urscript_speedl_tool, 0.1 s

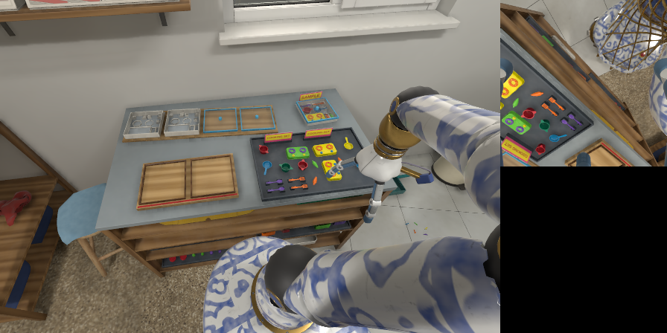R 279 510 321, 0 100 0, -90 0 -44, 142, tips 0 -82 147, 71 41 147, -71 41 147. Base. Camera 781, 0 79 61, 100 0 0

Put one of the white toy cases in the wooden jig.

speedl(in_tool([0.000, 0.000, 0.000, 0.00, 0.00, 0.00]), a=5)
rq_move(0)
set_thumb([0.000, 0.000, 0.000])
set_index([0.000, 0.000, 0.000])
set_middle([0.000, 0.000, 0.000])
set_base([0.079, 0.212, -0.13])
